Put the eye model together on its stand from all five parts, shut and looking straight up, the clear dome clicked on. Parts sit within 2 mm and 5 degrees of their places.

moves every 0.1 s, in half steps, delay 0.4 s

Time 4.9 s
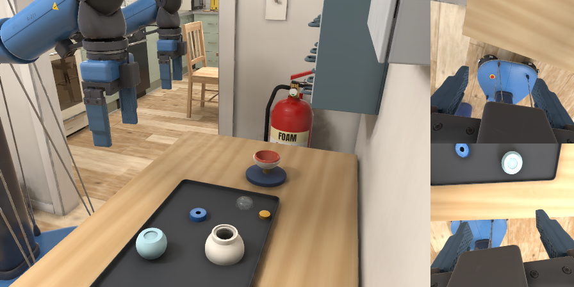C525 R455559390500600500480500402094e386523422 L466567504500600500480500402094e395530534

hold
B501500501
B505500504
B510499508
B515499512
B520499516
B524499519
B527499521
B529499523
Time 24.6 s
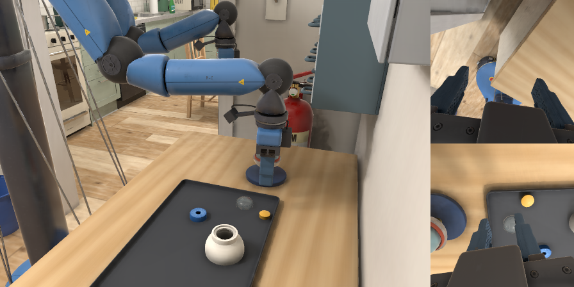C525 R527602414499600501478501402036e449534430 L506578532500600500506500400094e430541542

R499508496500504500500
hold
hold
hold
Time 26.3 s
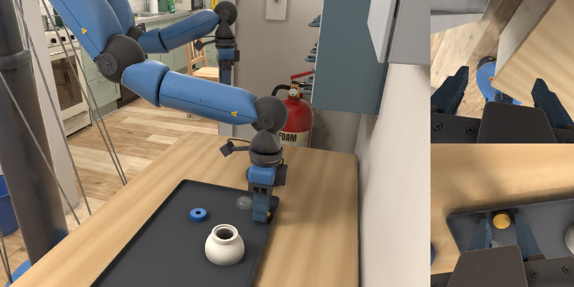C525 R524615406500600500470500405036e450533426 L506578532500600500506500400094e430541542

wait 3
R498490501
R498478501
R498460504
R501444512
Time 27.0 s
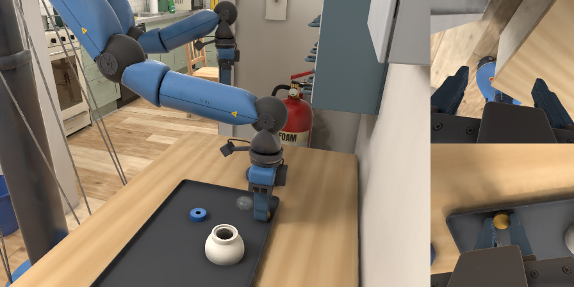C525 R524615406500600500470500405023e450533426 L506578532500600500506500400094e430541542

R505434534
R509434556
R510444574
R512456586
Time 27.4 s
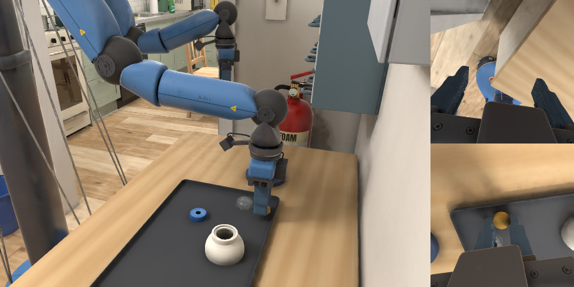C525 R524608407501600500470500405023e448535428 L506578532500600500506500400094e430541542

R512468590
R513476592
R512480590
R513484585
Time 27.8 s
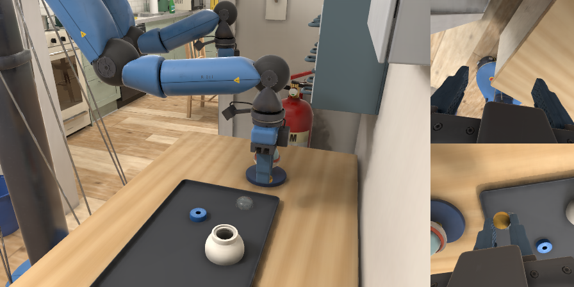C525 R526595421500600500470500405023e447536434 L506578532500600500506500400094e430541542

R511492572
R508502554
R505508534
R502510516
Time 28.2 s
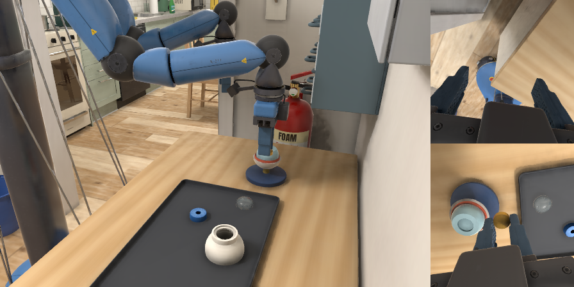C525 R529590441500600500470500405023e450534441 L506578532500600500506500400094e430541542

hold
hold
hold
R500506500
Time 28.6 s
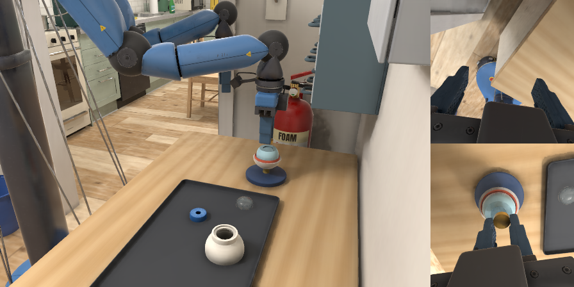C525 R531590451500600500470500405023e451533444 L506578532500600500506500400094e430541542

R498514501
R498516501
R500514500
R500510500
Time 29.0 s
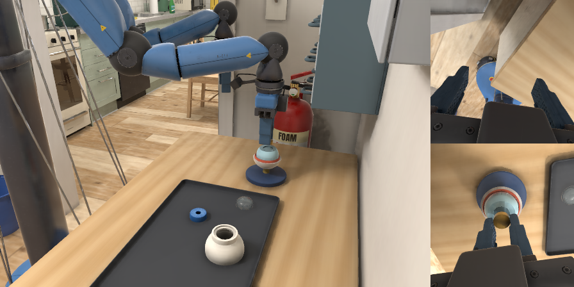C525 R531591451500600500470500405023e451533444 L506578532500600500506500400094e430541542

R500506500
hold
hold
R499500498500500500514
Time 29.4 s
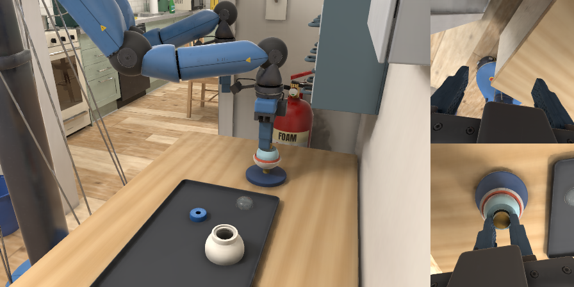C525 R531594452500600500470500405023e451533444 L506578532500600500506500400094e430541542

R499500498500500500513
hold
hold
hold
hold
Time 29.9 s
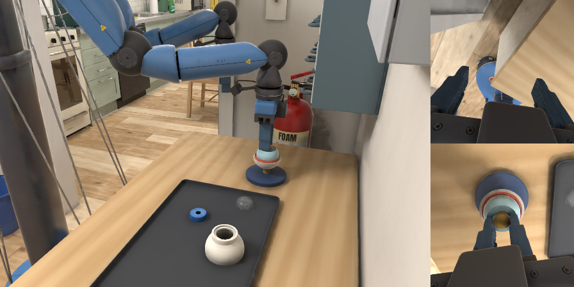C525 R531595452500600500470500405023e451533444 L506578532500600500506500400094e430541542

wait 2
R500488500
R495476496500500500514
R480468480
R462468459
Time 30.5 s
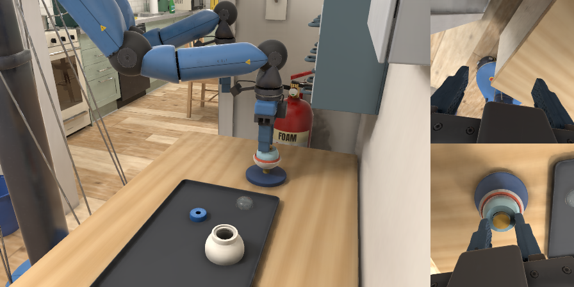C525 R531595451500600500470500405036e451533444 L506578532500600500506500400094e430541542

R445490439
R432516426
R427534422500500503500
R430540422
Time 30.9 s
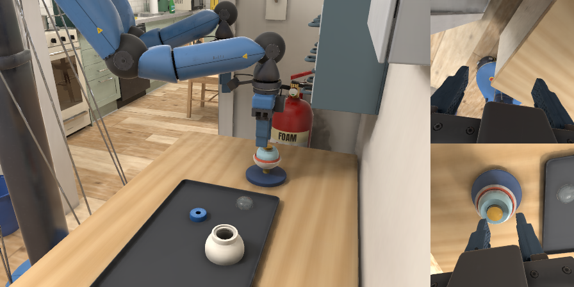C525 R527589447501600500470500405050e447536442 L506578532500600500506500400094e430541542

R432542426
R432542426
R432542426
R435540429
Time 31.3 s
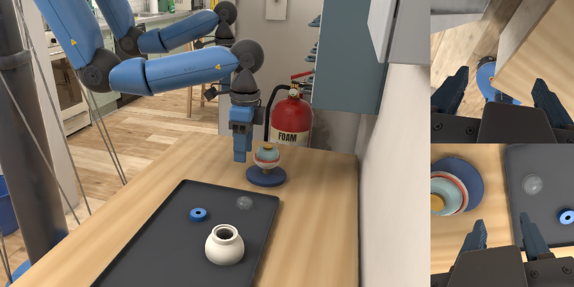C525 R511595430500600500470500405050e432543437 L506578532500600500506500400094e430541542

R443534440
R458528454
R472520469
R482512483
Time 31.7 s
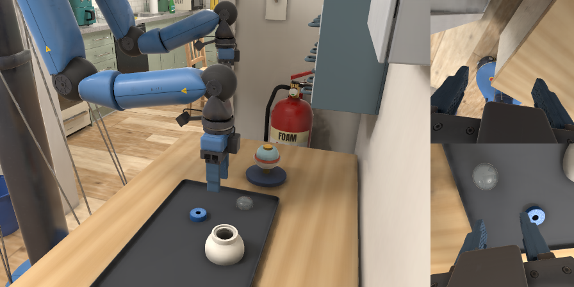C525 R496604414500600501470500405050e420546435 L506578532500600500506500400094e430541542

R492504493
hold
hold
R500508500
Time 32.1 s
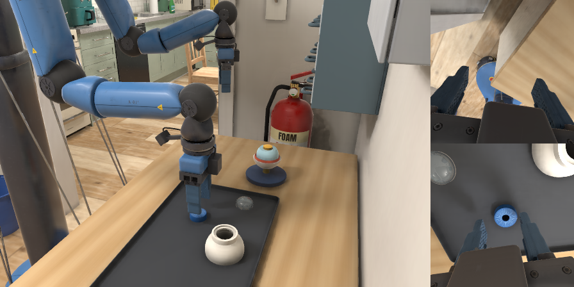C525 R489609406500600500470500405050e415547435 L506578532500600500506500400094e430541542

R500516500
R500522500
R500524500
R500520500
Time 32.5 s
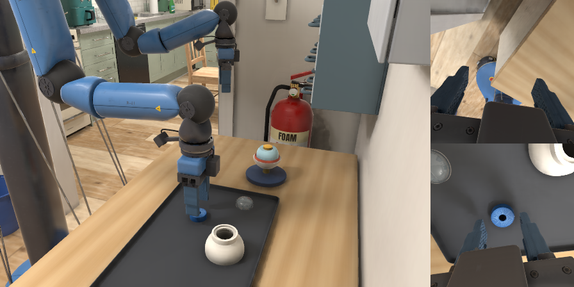C525 R489610406499600500470500405050e415547435 L506578532500600500506500400094e430541542

R500510500
R500504500
hold
hold
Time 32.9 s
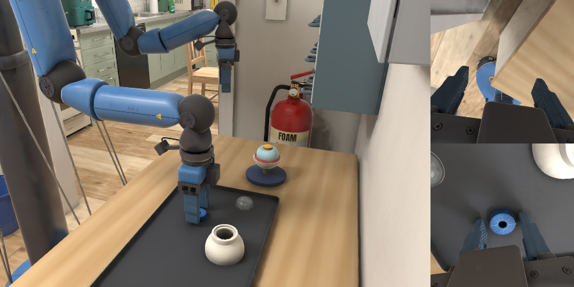C525 R489615406499600500470500405050e415547435 L506578532500600500506500400094e430541542

R500500500500500500483
hold
hold
hold
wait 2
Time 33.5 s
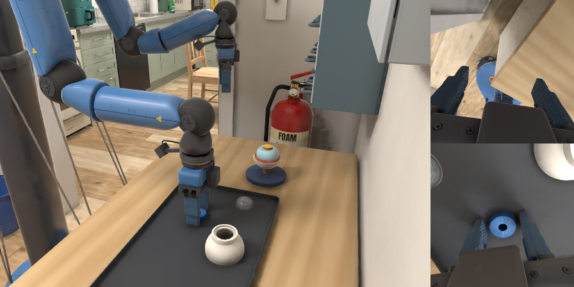C525 R489616406499600500470500405050e415547435 L506578532500600500506500400094e430541542

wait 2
R500488500
R501476502
R509460508
R517446520
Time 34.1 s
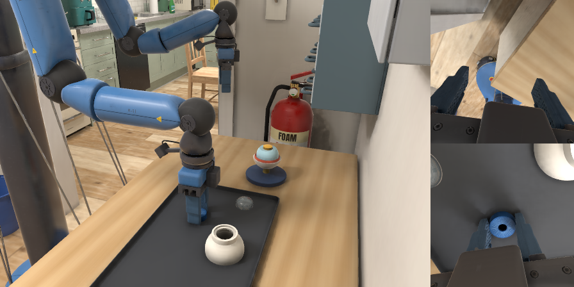C525 R489616406499600500470500405037e415547435 L506578532500600500506500400094e430541542

R537448540
R556458558
R566462568
R567464570
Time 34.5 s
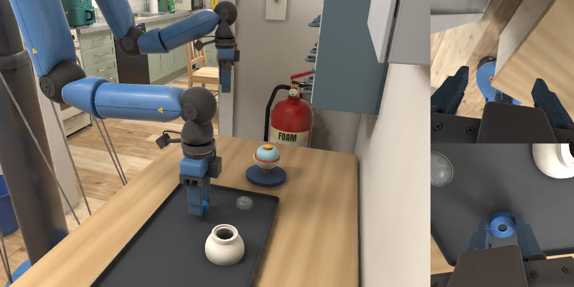C525 R491607408500600500470500405037e416547435 L506578532500600500506500400094e430541542

R567464570502500499500
R564464570
R564464570
R566464568
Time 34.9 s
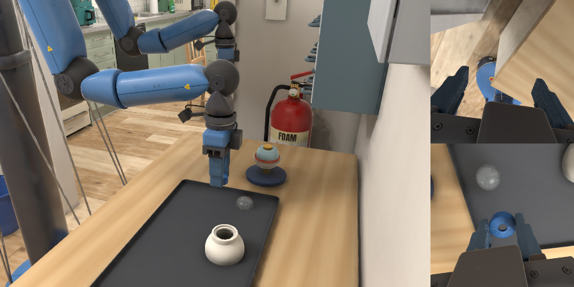C525 R505598422499600500470499405037e427544436 L506578532500600500506500400094e430541542

R564468567
R560474565
R550488555
R538502541
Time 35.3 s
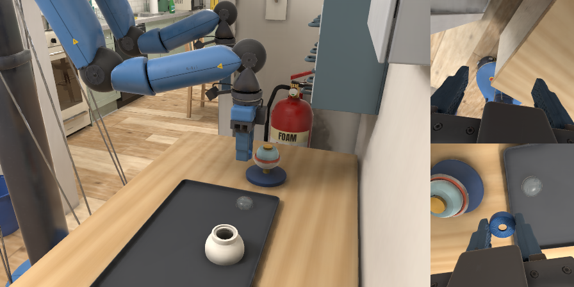C525 R520590438499600500470500405037e441539439 L506578532500600500506500400094e430541542

R522512523
R509514508
R501510502
R500502500
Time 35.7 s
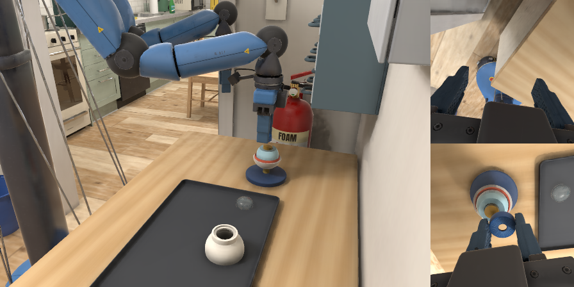C525 R531588450499600500470500405037e452533444 L506578532500600500506500400094e430541542

hold
hold
R500504500
R500510500
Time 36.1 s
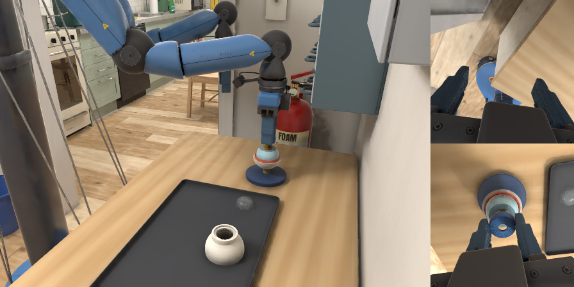C525 R533590451500600500470500405037e453532444 L506578532500600500506500400094e430541542

R500514500
R499516498
R497514500
R498510501
R500506500
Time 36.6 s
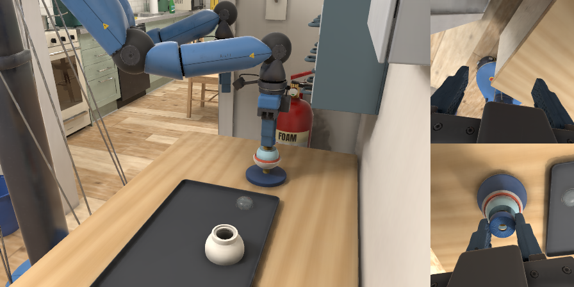C525 R533592451500600500470500405037e453532444 L506578532500600500506500400094e430541542

R500504500
hold
hold
hold
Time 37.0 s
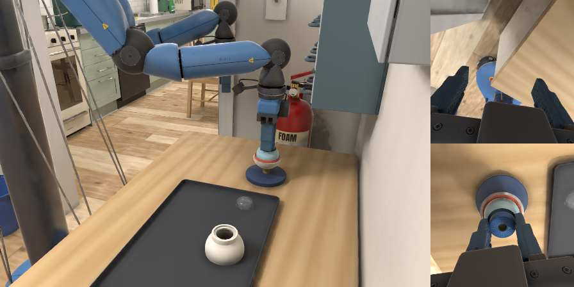C525 R532594451500600500470500405037e453532444 L506578532500600500506500400094e430541542

R500500500500500500515
R500500500500500500513
hold
hold
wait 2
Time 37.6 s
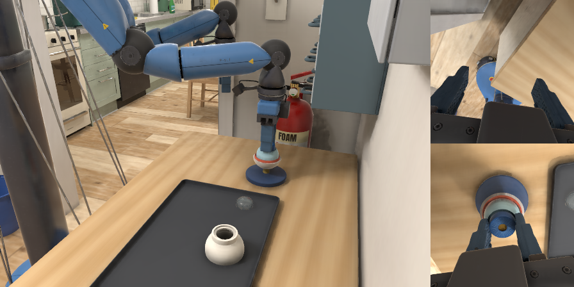C525 R532595451500600500470500405040e453532444 L506578532500600500506500400094e430541542

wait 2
R500488500
R499476498
R494460489
R489450476500500500514
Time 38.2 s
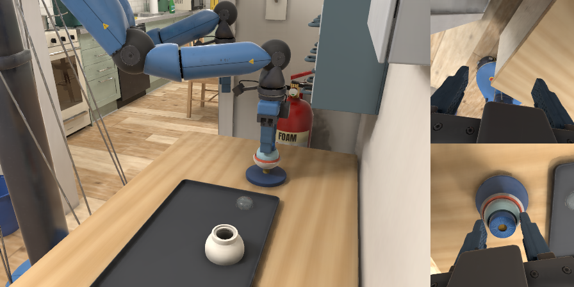C525 R533595451500600500470500405050e453532444 L506578532500600500506500400094e430541542

R478470447
R466500418
R463518406
R461522404
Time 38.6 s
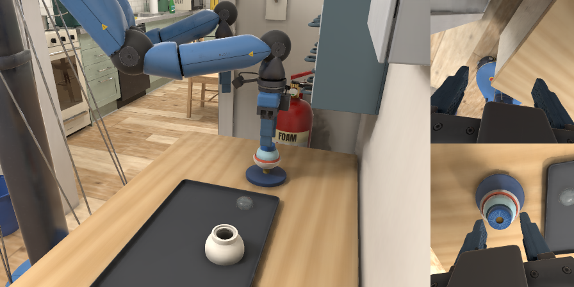C525 R532587449500600500470500405050e452533443 L506578532500600500506500400094e430541542

R461522407
R462520409
R461520407
R461520407
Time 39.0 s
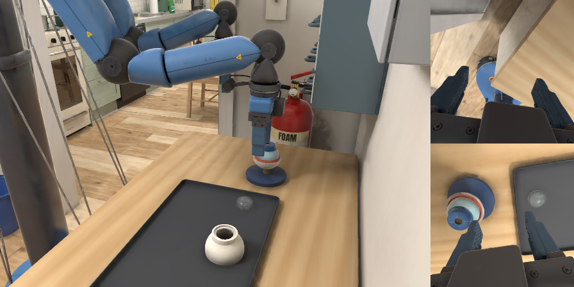C525 R524589429500600501470501405064e444537436 L506578532500600500506500400094e430541542

R463520406
R464522407
R463522410
R465518416
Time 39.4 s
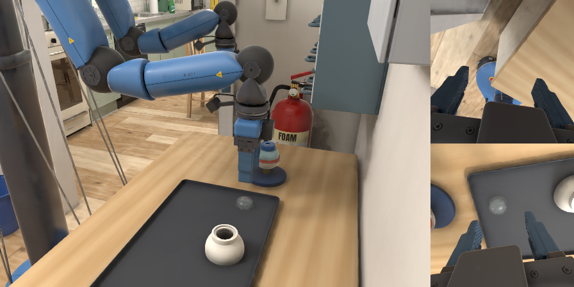C525 R515593408500600501470501405064e438540429 L506578532500600500506500400094e430541542

R470516430
R480512445
R485508464
R492506479
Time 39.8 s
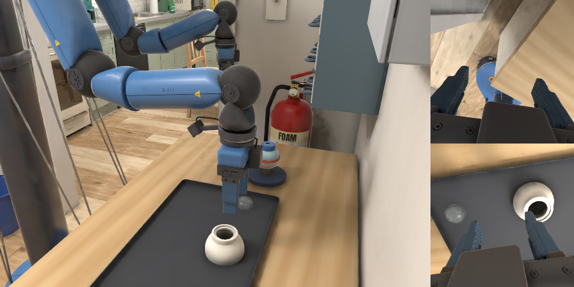C525 R507598388500600501470501405064e435540423 L506578532500600500506500400094e430541542

R496502491
hold
hold
hold
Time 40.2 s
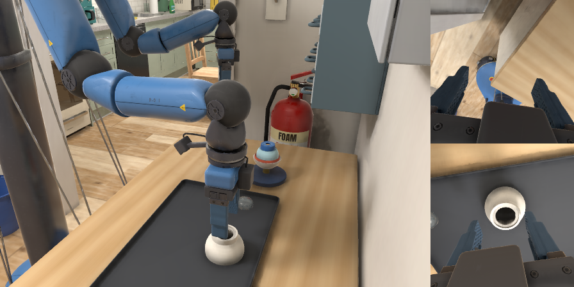C525 R503601379500600501470500405064e435540420 L506578532500600500506500400094e430541542

R500508500
R500516500
R500520500
R500522500
R500518500
